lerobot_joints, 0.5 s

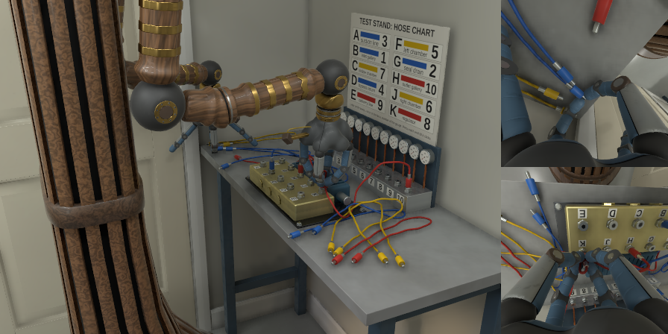R joints 19 -14 -24 109 4 -93 -42, 446 -127 939, 5 17 -98, 70 70 16, 8, tips 0 -12 177, 14 2 178, -2 15 179, -13 -3 177. L joints 7 -17 20 99 3 -80 47, 345 452 841, 2 6 -100, -27 -96 -6, 6, tips 0 12 163, 146 0 157, 0 -13 163, -146 0 158. Torso joints 678. Camera -202 -1204 1485, 35 86 -38, 92 -39 -3
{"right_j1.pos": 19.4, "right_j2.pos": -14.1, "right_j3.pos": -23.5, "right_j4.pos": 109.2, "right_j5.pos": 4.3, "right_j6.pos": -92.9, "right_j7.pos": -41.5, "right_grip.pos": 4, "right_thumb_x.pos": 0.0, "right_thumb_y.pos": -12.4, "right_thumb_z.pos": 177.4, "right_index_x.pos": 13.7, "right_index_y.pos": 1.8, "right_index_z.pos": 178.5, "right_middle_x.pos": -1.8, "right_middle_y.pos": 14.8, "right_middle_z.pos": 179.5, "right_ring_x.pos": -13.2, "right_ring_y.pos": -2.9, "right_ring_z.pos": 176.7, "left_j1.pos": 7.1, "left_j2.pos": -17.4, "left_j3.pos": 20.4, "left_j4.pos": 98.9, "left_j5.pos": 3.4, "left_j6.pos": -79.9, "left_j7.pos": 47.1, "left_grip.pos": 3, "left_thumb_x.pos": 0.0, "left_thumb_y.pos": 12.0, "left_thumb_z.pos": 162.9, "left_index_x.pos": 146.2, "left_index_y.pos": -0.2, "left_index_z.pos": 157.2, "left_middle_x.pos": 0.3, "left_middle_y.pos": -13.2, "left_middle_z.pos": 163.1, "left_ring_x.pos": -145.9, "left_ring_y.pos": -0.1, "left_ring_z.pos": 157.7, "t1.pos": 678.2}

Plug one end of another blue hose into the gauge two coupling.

{"right_j1.pos": 19.4, "right_j2.pos": -14.0, "right_j3.pos": -23.5, "right_j4.pos": 108.1, "right_j5.pos": 4.2, "right_j6.pos": -92.1, "right_j7.pos": -41.5, "right_grip.pos": 0, "right_thumb_x.pos": 0.0, "right_thumb_y.pos": 15.2, "right_thumb_z.pos": 157.6, "right_index_x.pos": -28.0, "right_index_y.pos": -0.4, "right_index_z.pos": 144.7, "right_middle_x.pos": 0.3, "right_middle_y.pos": -30.1, "right_middle_z.pos": 143.6, "right_ring_x.pos": 23.5, "right_ring_y.pos": 0.0, "right_ring_z.pos": 147.0, "left_j1.pos": 7.1, "left_j2.pos": -17.4, "left_j3.pos": 20.4, "left_j4.pos": 99.0, "left_j5.pos": 3.3, "left_j6.pos": -80.0, "left_j7.pos": 47.2, "left_grip.pos": 0, "left_thumb_x.pos": 0.0, "left_thumb_y.pos": 1.3, "left_thumb_z.pos": 153.8, "left_index_x.pos": 132.5, "left_index_y.pos": -0.2, "left_index_z.pos": 168.1, "left_middle_x.pos": 0.3, "left_middle_y.pos": 4.3, "left_middle_z.pos": 150.3, "left_ring_x.pos": -133.3, "left_ring_y.pos": -0.1, "left_ring_z.pos": 167.7, "t1.pos": 677.2}
